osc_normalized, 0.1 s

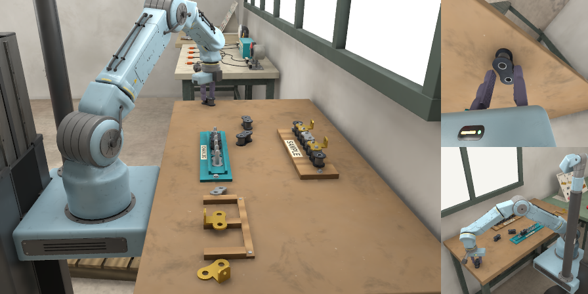R 344 556 33, 0 -1 -100, 70 72 -1, 33. Camera 316 -816 422, 4 92 -40, 100 -5 0

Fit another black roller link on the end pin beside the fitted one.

[-0.003, -0.003, -0.016, -0.001, 0.001, -0.006, 0.22]
